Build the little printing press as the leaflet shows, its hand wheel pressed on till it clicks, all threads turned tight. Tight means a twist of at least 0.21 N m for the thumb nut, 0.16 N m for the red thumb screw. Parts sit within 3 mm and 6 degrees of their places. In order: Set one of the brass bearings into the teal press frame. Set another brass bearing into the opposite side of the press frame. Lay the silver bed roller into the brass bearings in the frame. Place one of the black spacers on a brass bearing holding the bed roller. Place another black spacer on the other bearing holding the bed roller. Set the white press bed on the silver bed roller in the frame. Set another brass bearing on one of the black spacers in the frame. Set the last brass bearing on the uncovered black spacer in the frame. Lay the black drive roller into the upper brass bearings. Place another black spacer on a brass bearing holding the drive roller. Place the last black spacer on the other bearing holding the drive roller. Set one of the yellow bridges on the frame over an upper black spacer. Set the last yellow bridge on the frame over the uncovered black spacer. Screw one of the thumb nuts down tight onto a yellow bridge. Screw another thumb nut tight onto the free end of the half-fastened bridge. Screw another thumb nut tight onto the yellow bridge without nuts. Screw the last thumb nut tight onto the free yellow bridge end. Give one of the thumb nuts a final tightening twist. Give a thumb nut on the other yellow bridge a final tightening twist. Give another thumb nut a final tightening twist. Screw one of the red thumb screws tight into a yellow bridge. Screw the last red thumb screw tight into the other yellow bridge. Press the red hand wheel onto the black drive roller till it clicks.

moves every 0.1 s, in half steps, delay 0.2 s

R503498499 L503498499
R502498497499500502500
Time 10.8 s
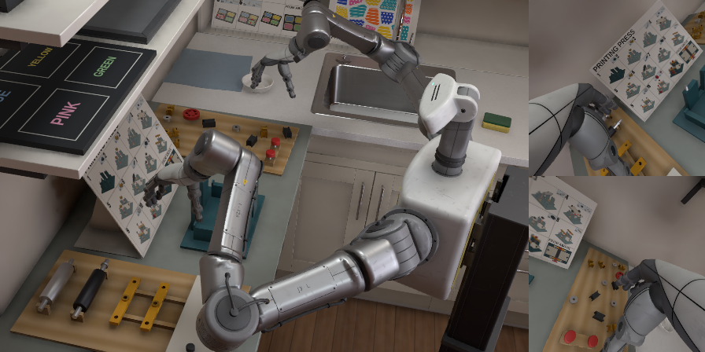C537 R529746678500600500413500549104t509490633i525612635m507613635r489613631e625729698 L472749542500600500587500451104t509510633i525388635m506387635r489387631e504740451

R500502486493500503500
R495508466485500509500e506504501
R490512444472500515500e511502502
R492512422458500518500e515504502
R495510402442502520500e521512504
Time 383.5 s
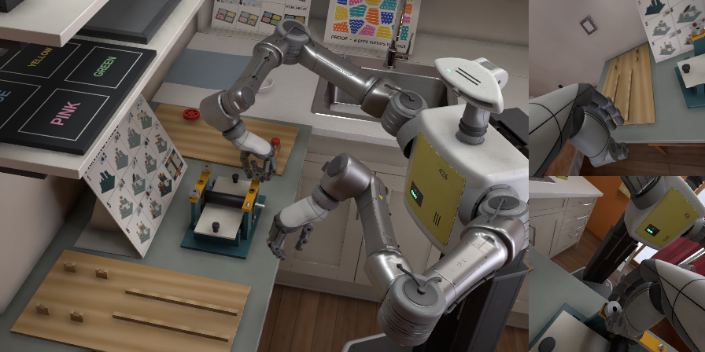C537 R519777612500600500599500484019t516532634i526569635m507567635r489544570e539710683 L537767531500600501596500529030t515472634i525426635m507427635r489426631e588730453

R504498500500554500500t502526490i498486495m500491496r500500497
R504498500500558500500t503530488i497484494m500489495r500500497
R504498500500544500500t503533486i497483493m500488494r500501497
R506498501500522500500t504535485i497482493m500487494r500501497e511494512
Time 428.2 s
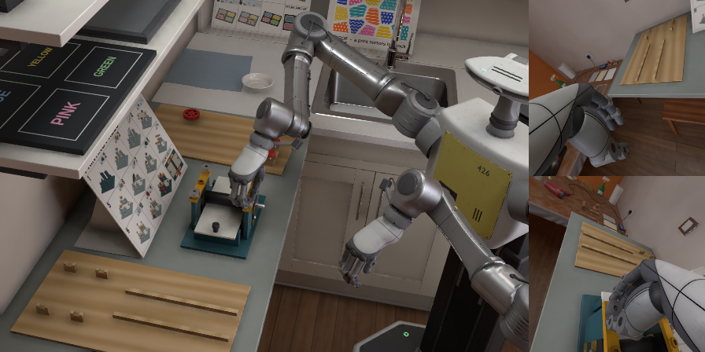C537 R513777585501600501429501429019t516533634i525569635m506567634r489545561e552706687 L575766512500600500585500553030t515472634i525426635m507427635r489426631e645730451

R502498497501620503500t501520494
R500498496503622502500t501519494e449480378
R500498496503622502500t501518494m500494498
R500496496502622504500t501518495i499493498e467482375
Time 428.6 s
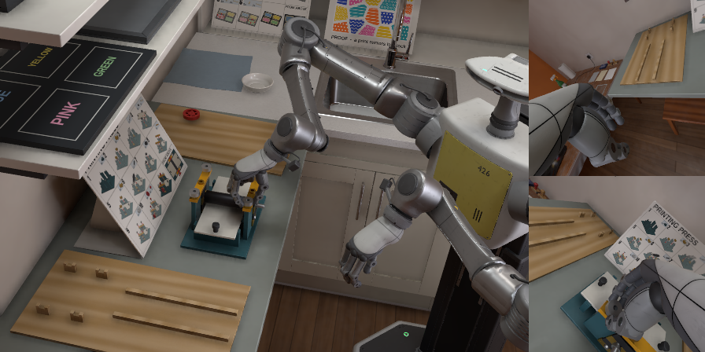C537 R513777584501600499400501506019t516533634i525569635m506567634r489547560e545704674 L575766512500600500585500553030t515472634i525426635m507427635r489426631e645730451

R499498497503622502500t500517495m500495498e480474378
R501498498503610502500t500517495m500495498e498454387
R501496498503582502500t500516495i499494498m500496498e510450409
R500496500503558502500t500517495e513458430
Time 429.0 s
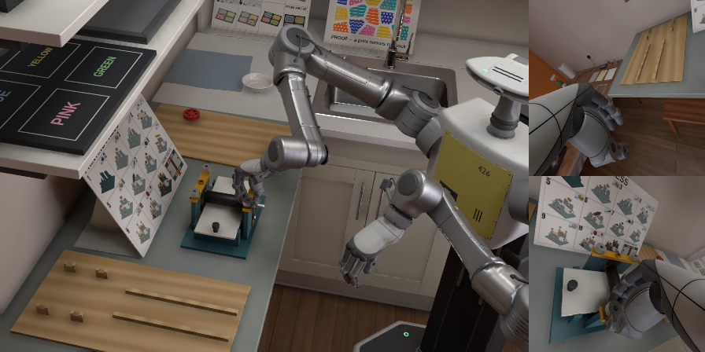C537 R513777584501600499441501581020t516532634i525568635m506567634r488547560e538699650 L575766512499600500585500553030t515472634i525426635m507427635r489426631e645730451

R501498498502546501500t500517495i499492498m500494498e526444424
R500498500502544501500t500519494m500493498e549416399
R499496502502544501500t500519494i499490497e558420390
R499496502501542503500t500516495i498492497m500494498e550446402
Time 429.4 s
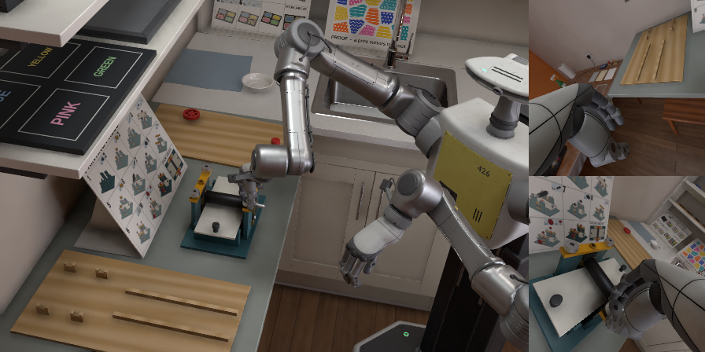C537 R513777584501600500480500598019t516533634i526569635m507568634r488547560e542688634 L575767512500600500585500553030t515472634i525426635m507427635r489426631e645730451

R501496503501536503500t500510497i498495498m500497499e536470421
R501496503502512501500t500504499i499498499m500498499
R503496502502484501500t500499500i499501500m500499500e510492485
R505496503502480501500m500499500
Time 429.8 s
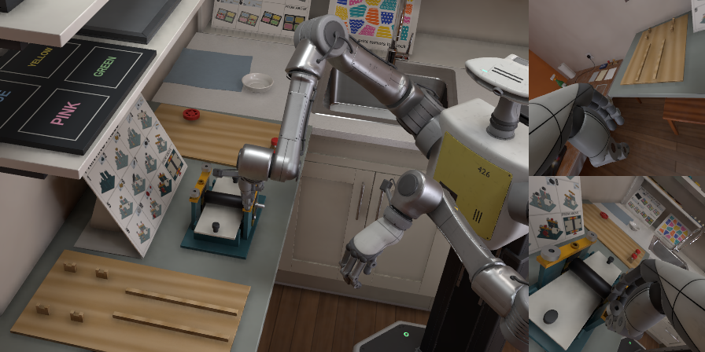C537 R513777584500600500507500600020t516533634i527569635m506570635r488547560e553674615 L575767512500600501585500553030t515472634i525426635m507427635r489426631e645730451

R503496502i500502501m501500500
Rt500500499m500501500
Rt500499500i500503500m500503500
Rt500497500i500503500m500504500
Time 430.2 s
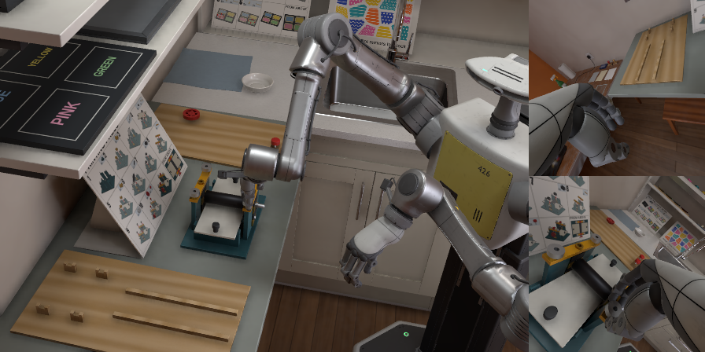C537 R513777584500600501497499600024t515531634i527571636m507570635r488547560e555672614 L576766512499600501585500553030t515472634i525426635m507427635r489426631e645730451

hold
R503498502500478500500r500498504e493504515
R503500502498430499500t500499500i499501500r501497507e473518573
R503500502498394499500t500499500m500501500r501497507e449548631
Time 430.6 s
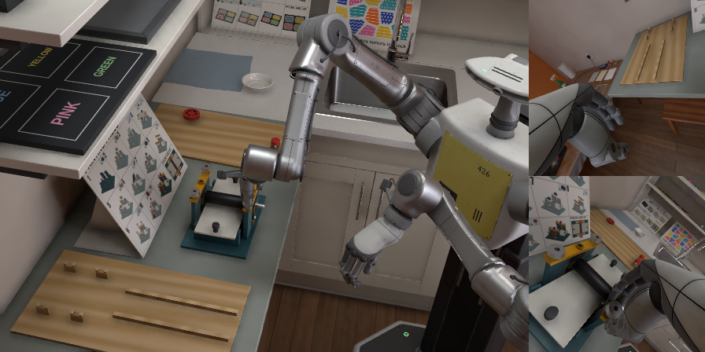C537 R513777584500600501495499600030t515528634i527574636m507574635r488547560e555672614 L575767512500600501585500553030t515472634i525426635m507427635r489426631e645730451

R502500504498382499500r500499506e445572655
R501498503497380501500r500500504e462574651
R501498503496380500500
R504498500496380500500
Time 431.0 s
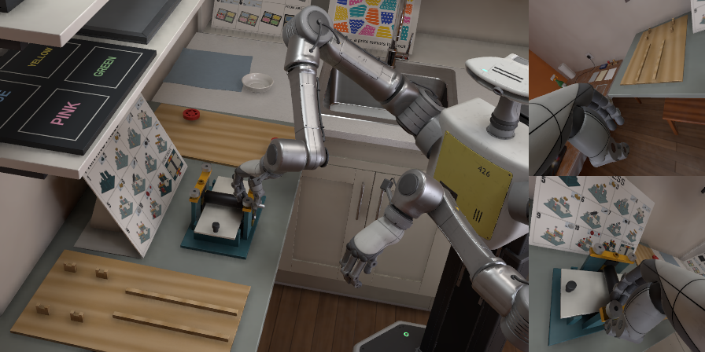C537 R513777584501600502428499569031t515527634i526575636m507574635r489543569e547680637 L575766512499600501585500553030t515472634i525426635m507427635r489426631e645730451

R507500500498380499500r500500501e516558636
R503500502498380499500
R500498504496378500500
R500498504496386500500
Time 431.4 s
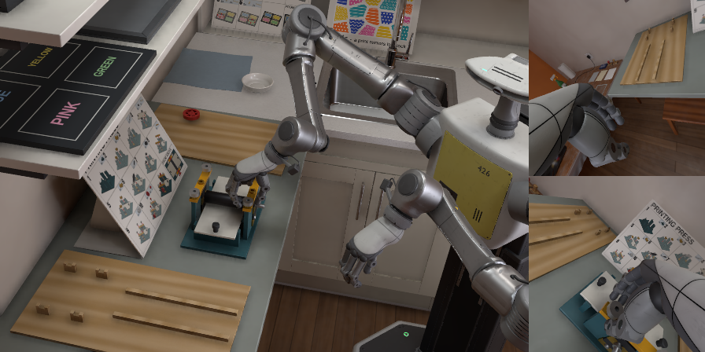C537 R513777584501600503401501488032t515527634i526575636m507575635r489544571e547692666 L575766512499600501585500553030t515472634i525426635m507427635r489426631e645730451

R502496504496404500500e526508545
R502496501497418498500
R500498500497424498500
R498498499498428499500e492504490
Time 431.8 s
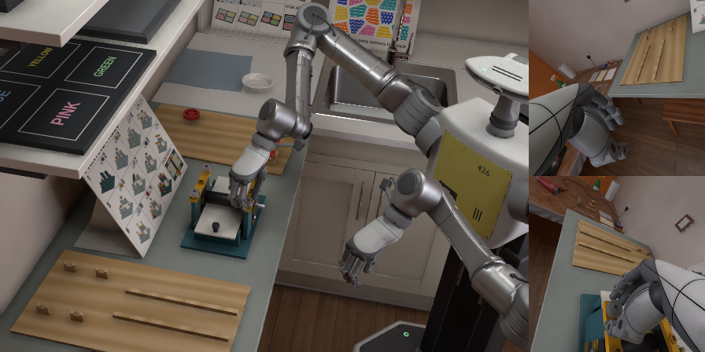C537 R513777585500600502438502421032t515527634i526575636m507575635r489544571e554698684 L575766512499600500585500553030t515472634i525426635m507427635r489426631e645730451

R498498499498430499500e480524490
R502498501498428499500i500498500e472538485
R503498499499416497500t500503501i500494500m500496501e459554474
R504498498499404497500
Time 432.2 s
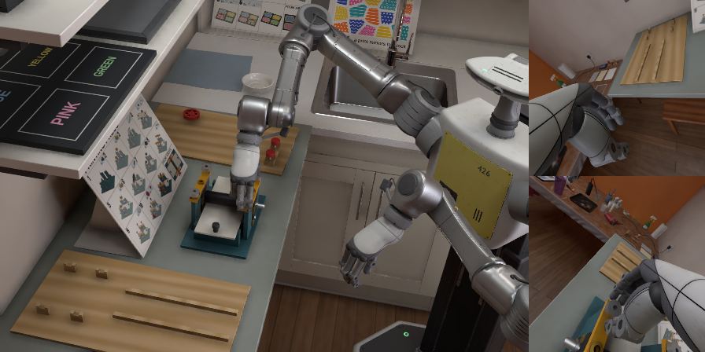C537 R512777585499600501487501401031t515527634i526575636m507575635r489544571e553699684 L575766512499600501585500553030t515472634i525426635m507427635r489426631e645730451

R505498496498414496500t501504500i500499500m500495500
R505498496499438497500t500502499i500497499m500498499
R506498499501476498500t501510497i499493498m500495498r500500498
R507496500501510498500t501517495i498489497m500492496r500500497
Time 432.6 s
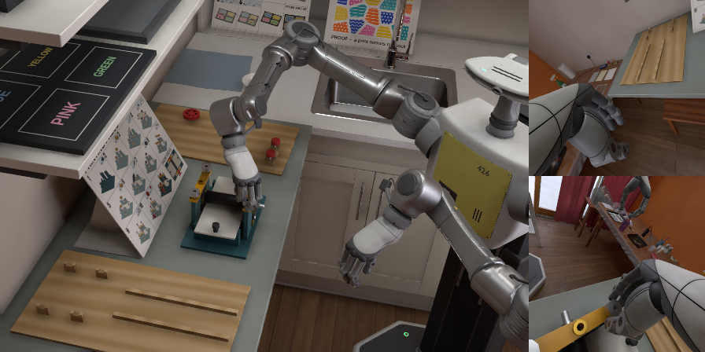C537 R512777584499600500547500412024t515531634i526572636m507571636r489544571e545707677 L575767512500600501585500553030t515472634i525426635m507427635r489426631e645730451

R506498501503546499500t502519494m500491496r500500497
R503498502503578499500t502520494i499490497m499490496r500500497
R503498502502594501500t501520494i499489497m499493498r500500497
R506498501499592502500t502522493i496486496r500500497
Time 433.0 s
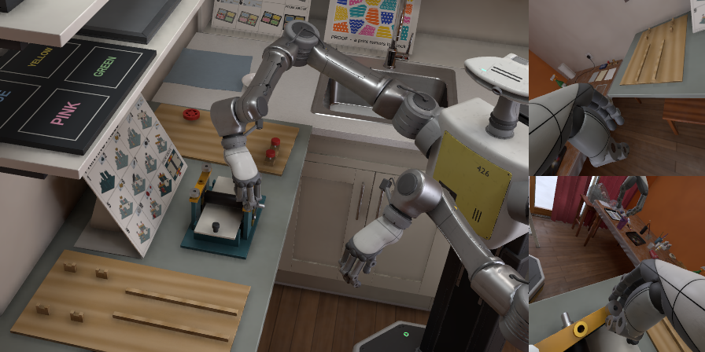C537 R512777584500600501532501405020t516533633i526569635m507568634r489544568e545708678 L575766512500600500585500553030t515472634i525426635m507427635r489426631e645730451

R509498501499586502500t502519494i497486496m500495498r500501497
R508500498499584502500t501517495i497488497r500501497
R508498495499584502500t501515496m500495499r500501497
R509498494498586503500t501513496i498490497m500497499r500501497e490502489
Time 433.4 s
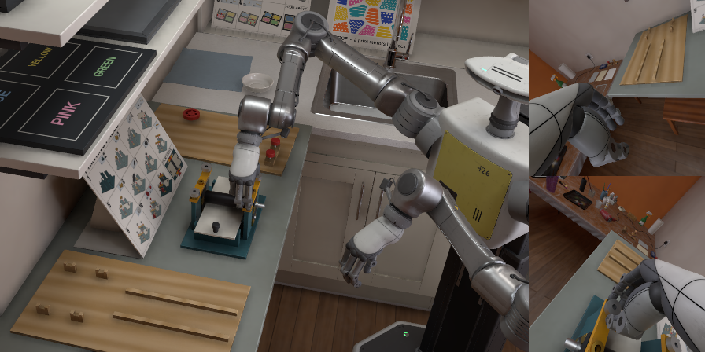C537 R512777585501600502468502405017t516534634i527570636m506565633r489544564e552705687 L575766512500600500585500553030t515472634i525426635m507427635r489426631e645730451

R509500494498592503500t500512496i499491497m500498499e478500467
R506500494499606502500t500510497i499493498m501499500r500501499e464496444
R504500493499618502500t500509498m501500500r500501499e450494414
R505498492501622503500t500511497m500499500e446484390
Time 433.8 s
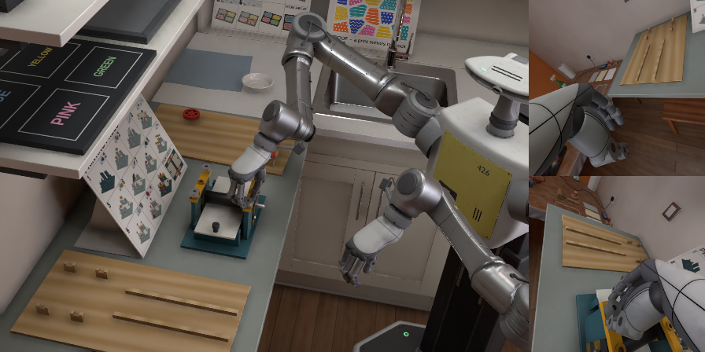C537 R513777585501600501416501445018t516533634i526570636m506565633r489546561e551706686 L575766512500600500585500553030t515472634i525426635m507427635r489426631e645730451

R503498492502620504500t500512497i499494499e450480376
R501498494503620502500t500512497i499495499m500498499e459480370
R501498494503622502500t500511497
R501498494503622502500t500510497i500496499e480478378
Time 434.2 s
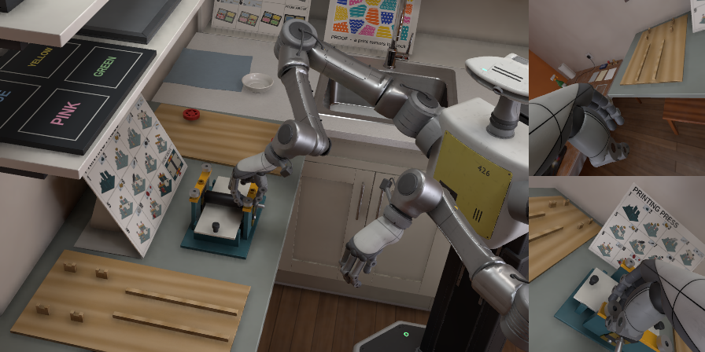C537 R513777585501600499405501530019t516532634i526568636m506565634r489547560e542703667 L575766512500600500585500553030t515472634i525426635m507427635r489426631e645730451

R500498496503606502500t500510497i500497499e499454388
R500496496503576502500t500511497e512448413
R499496497502554501500t500513497i499496499m500497499e514458433
R499498497502546501500t500514496i499493498m500495498e526444424
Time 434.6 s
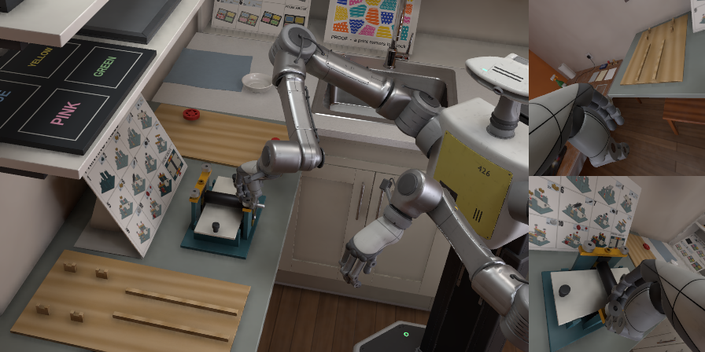C537 R513777584501600500456500590019t516532634i526569636m507566634r489547560e539696644 L575767512500600500585500553030t515472634i525426635m507427635r489426631e645730451

R498498499502544501500t500514496m500494498e549416399
R498496499502544501500t500513496e558420390
R498496499501544503500t500513496e550444402
R497496501501536503500t500510497i498495499m500495498e538468420
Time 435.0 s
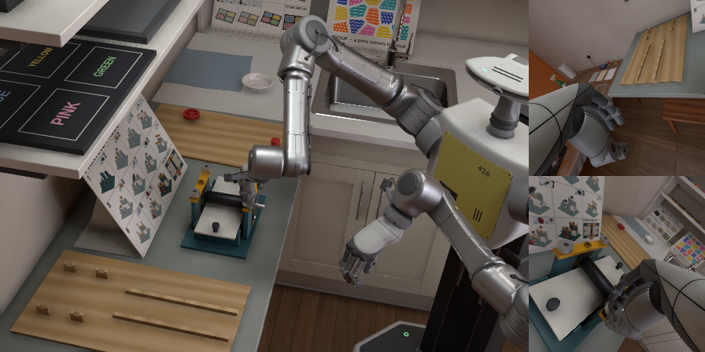C537 R513777584501600500488500599018t516533634i527569636m507566634r489547560e545683628 L575766512500600500585500553030t515472634i525426635m507427635r489426631e645730451

R499496502501510503500t500504499i499498499m500498499
R500496500501484503500t500499500i499500500m500499500
R499496502500482500500i499501500m501500500e504496493
R499496502t500499500
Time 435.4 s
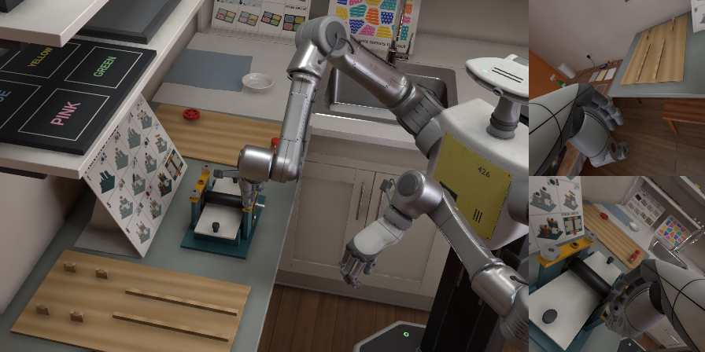C537 R513777584500600501503499600020t516533634i528570636m506568634r489547560e554674614 L575767512500600501585500553030t515472634i525426635m507427635r489426631e645730451

Ri500501500m500501500
Rt500498500i500503500m500502500
Rt499496500i500504500m500504499
Rt500497500m500503499
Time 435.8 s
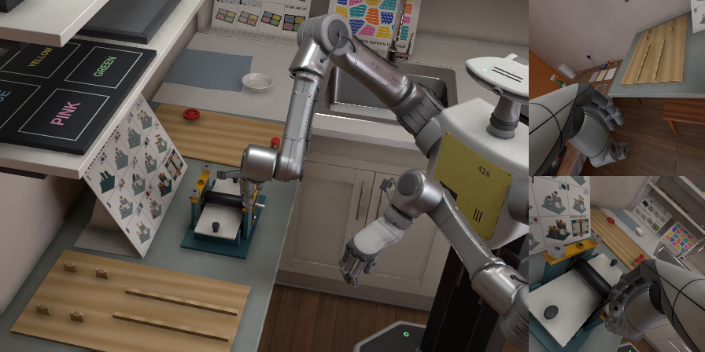C537 R513777584501600501497499600023t515531634i527571636m507570635r489547560e555672614 L575767512500600501585500553030t515472634i525426635m507427635r489426631e645730451

R502498501499494502500
R503500502500456500500r500499503e483510542
R505500503501412498500t500499500i499500500m500501501r500499506e458534604
R505500503498388499500r500499505e443562646
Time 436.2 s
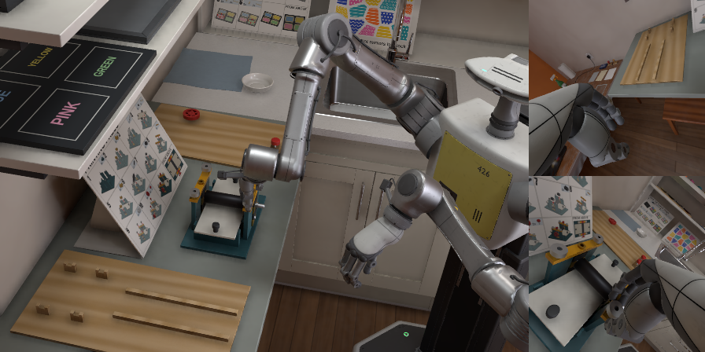C537 R512777583500600501492499600030t515528634i527575636m507573634r489546560e555672614 L575767512500600501585500553030t515472634i525426635m507427635r489426631e645730451

R502500504497382501500r500499505e451576653
R500500504497382501500r500498505
R501498503497386501500
R504498500497396501500r500499503
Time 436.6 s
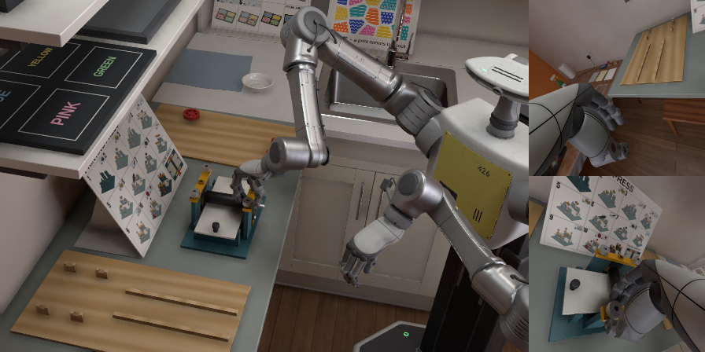C537 R513777584501600502422499562031t515527634i526575636m507574635r489545567e546682641 L575766512499600501585500553030t515472634i525426635m507427635r489426631e645730451

R506498501497412501500i499497500
R503498502497446501500t501504501i499493500m500496501e507534564
Rt501507501m500493501
R503500499498496499500t501504500i500493499m500495500
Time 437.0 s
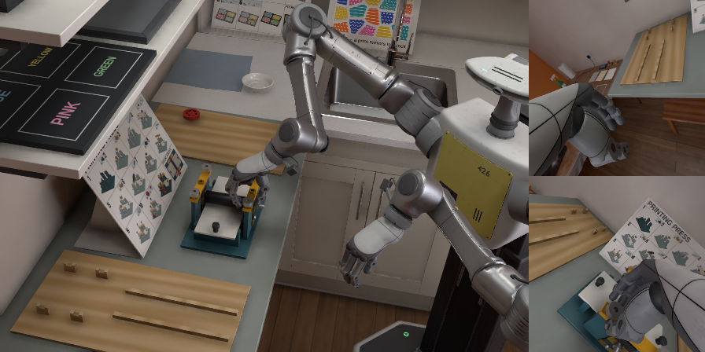C537 R513777584500600502400500497030t515527634i526573636m507574635r489543571e547690665 L575766512499600501585500553030t515472634i525426635m507427635r489426631e645730451

Rt500500499i500498499m500495499
R503498499t501513496i499493498m500495498r500500499
Rt503527491i498487496m499489495r500500497
Rt505538484i497481493m499484492
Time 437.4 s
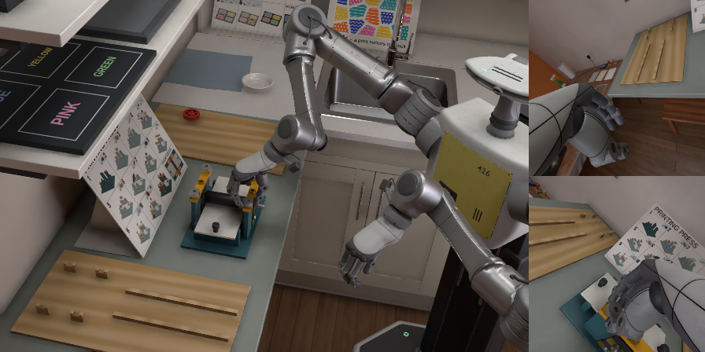C537 R513777584500600501400500493022t515530634i526568636m507568635r489543571e548692669 L575767512500600501585500553030t515472634i525426635m507427635r489426631e645730451

R503496499500502500500t504537485m499485493r500500497
R501496498500522500500t504536485i497481493r500500497
R501498498500546500500t504535485r500500497
R501498498501556503500t503533487i497483494m500488495r500500497
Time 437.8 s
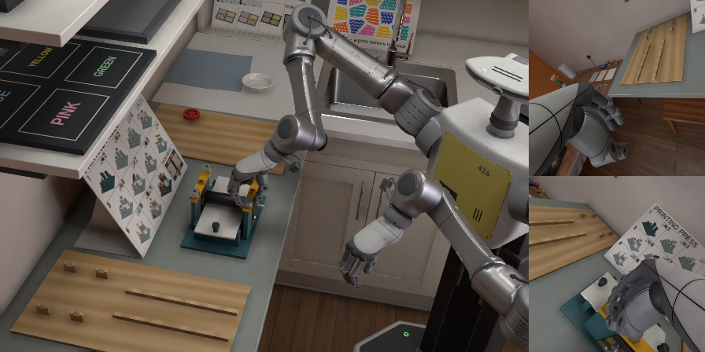C537 R513777584500600501400500495018t516533634i526567635m506566634r489543567e548692669 L575766512500600500585500553030t515472634i525426635m507427635r489426631e645730451

R502496497502556501500t503530488i496485494m500490495r500501497
R501496498502538501500t503528490i496486495m500490496r500501497e493486451
Rt502526491i497487496m500491496
R503496499t502525491r500501498
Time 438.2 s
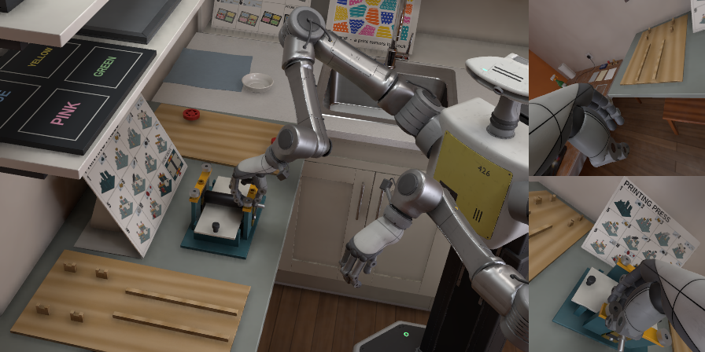C537 R513777584500600500406500533018t516533634i526567635m506566635r489544563e545690658 L575767512500600500585500553030t515472634i525426635m507427635r489426631e645730451

Rt502524492i498487496m500491496
R501498498500504500500t502522492m500492496r500501499
R501498498500522500500t502522493r500502499
R501498498500544500500t502523492
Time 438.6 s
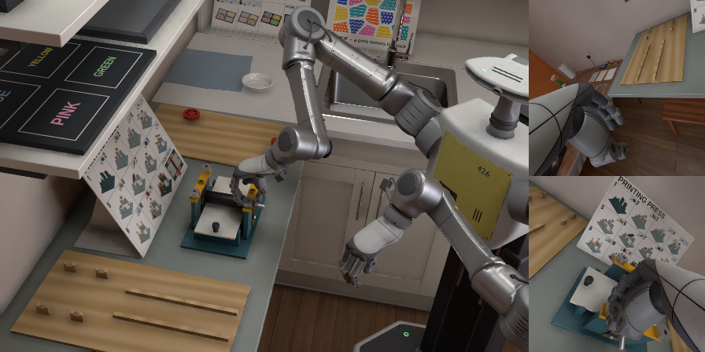C537 R513777584500600501407500536018t516533634i526567636m507566635r489545561e545689656 L575766512500600500585500553030t515472634i525426635m507427635r489426631e645730451

R501498498500556500500t502525491i497487495m499490496
R501498498500558500500t502527491m499488495e493490439
R503498499502538501500t503528490m498485494
Rt503530489i499489496m498483492
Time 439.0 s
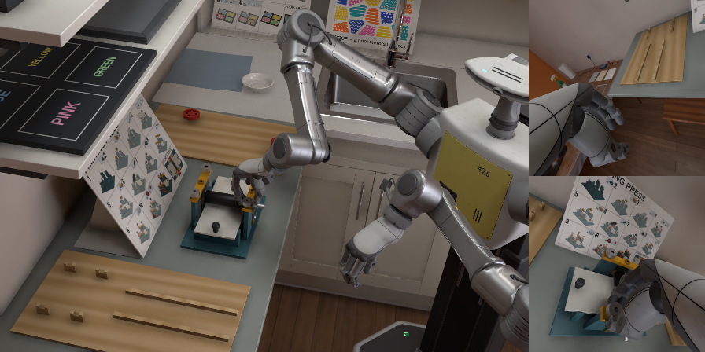C537 R512777584500600500423500563019t516532634i525565635m508570636r489547560e544688649 L575767512500600500585500553030t515472634i525426635m507427635r489426631e645730451

R505498503500504500500t503529489m498481492
Rt503529489m498481491
Rt502528489
R505498503501510498500t502528490
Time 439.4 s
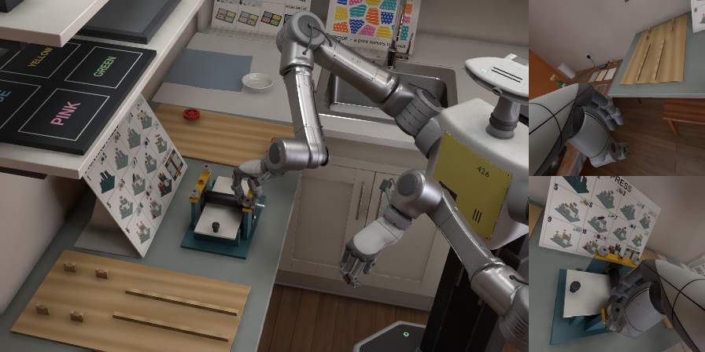C537 R512777583499600501430499572018t516533634i526564634m508571636r489547560e543686643 L575767512500600501585500553030t515472634i525426635m507427635r489426631e645730451

R505498503499520497500t502528490i498491497
R507498504498524499500t502528490
R507498504500524500500t502527490i498492497m498482492
R508498505501516498500t502526490m498483492
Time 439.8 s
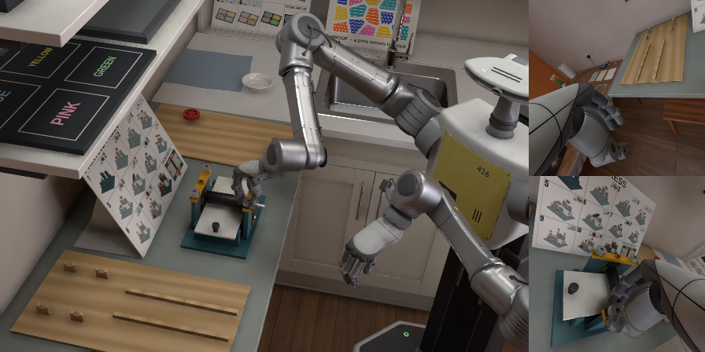C537 R512777583500600500437499577018t516533634i525563634m508572636r489547560e543686642 L575767512500600501585500553030t515472634i525426635m507427635r489426631e645730451

Rt502525491i499493498
Rt502525491m497480491
Rt502525491
R508498505501504498500t502525491
R508498505501512498500t502524491m496481491
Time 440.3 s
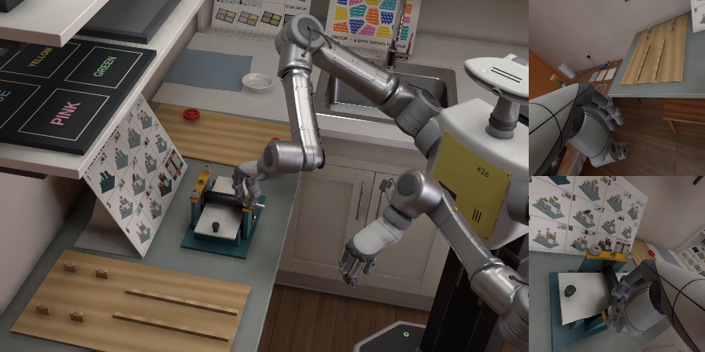C537 R512777583499600501443499582018t516533634i525564635m509572637r489547560e543686640 L575767512500600501585500553030t515472634i525426635m507427635r489426631e645730451

R508498505499520497500t502524492i499494498m496482492
R508498505499524497500t502525491i498491496m497484493
R510498506501526498500t502524491
R512498507501518498500t502524491
